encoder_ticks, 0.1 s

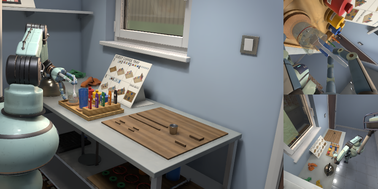R joints -62 64 66 -52 101 138, 391 359 136, 41 -83 -37, 26 -28 92, 77, tips 0 -110 128, 13 7 148, -13 7 148. Torso joints 319. Base. Camera -384 -1124 560, 64 72 -28, 76 -65 5
1342,2781,2794,1457,3196,3614,77,0,-110,128,13,7,148,-13,7,148,319,0,0,2048

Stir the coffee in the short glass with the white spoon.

1339,2797,2757,1455,3210,3598,75,0,-110,128,12,7,147,-11,7,148,319,0,0,2048
